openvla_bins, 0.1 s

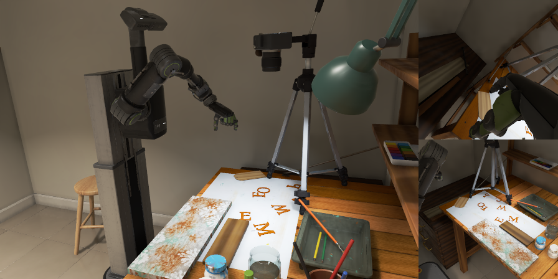R 76 -51 1415, 5 96 29, 93 6 -35, 54, tips 16 2 113, 17 93 108, 7 50 71, -12 46 63, -26 43 59. Camera 1310, -5 -96 -29

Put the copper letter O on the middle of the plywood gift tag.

134 138 118 128 128 128 122 129 131 125 128 130 130 128 128 128 128 128 128 128 128 128
